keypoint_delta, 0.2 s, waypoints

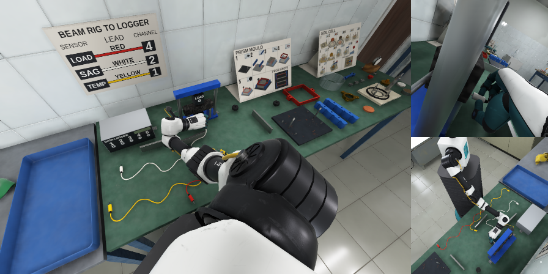R -9 674 628, 35 86 38, 83 -47 29, 1, tips 18 36 106, 19 58 107, 6 46 62, -10 43 55, -22 42 51. Base. Head -55 51. Camera 703, 0 78 62, 100 0 0

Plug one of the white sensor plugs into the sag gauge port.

R498500504502497505494502502t501507497i501494497m500499500r500500499l500501499 B500501500 E501500
